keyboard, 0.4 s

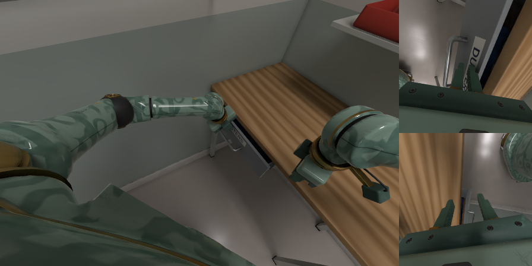R 271 389 158, 15 98 15, -70 22 -69, 50. L 132 549 420, 44 87 22, 78 -49 39, 9. Base. Head 26 54. Camera 1302, 0 81 58, 100 0 0

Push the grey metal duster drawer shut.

L> d7 w3 i1 l2
